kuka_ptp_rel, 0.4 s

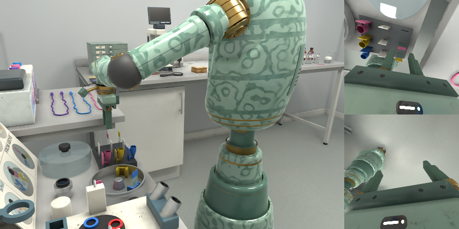R joints 84 12 86 119 52 125 7, 185 -570 290, 0 0 -100, 0 -100 0, 110. L joints 57 45 -70 95 95 -103 128, 463 260 119, 1 2 -100, 76 -65 0, 38. Torso joints 400. Base. Camera -139 1014 483, 38 -86 -33, -91 -41 1

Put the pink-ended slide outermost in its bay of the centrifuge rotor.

R: PTP_REL {A1 -0.02, A2 0.01, A3 0.01, A4 -0.05, A5 0.01, A6 0.01, A7 0.03}
L: PTP_REL {A1 -3.74, A2 -1.80, A3 -0.13, A4 -3.93, A5 -6.01, A6 5.58, A7 -3.96}
